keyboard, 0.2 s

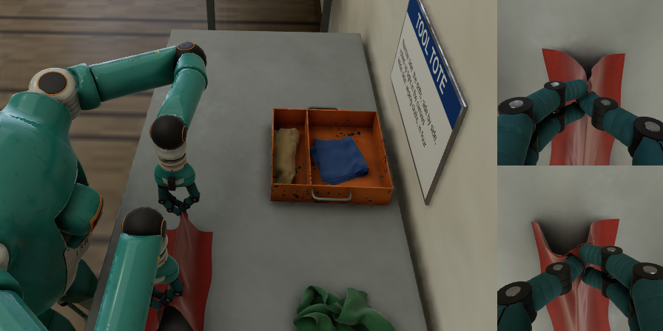R -177 898 504, 0 100 0, -100 0 5, 0, tips 0 -5 146, 12 7 146, -12 8 146. L -165 898 747, 0 100 -1, 100 0 -6, 0, tips 0 7 145, 12 -2 145, -12 -2 146. Base. Camera 1022, 0 71 70, 100 0 0

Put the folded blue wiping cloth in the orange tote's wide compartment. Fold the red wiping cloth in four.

R> d2 r15 w10 L> r14 w10
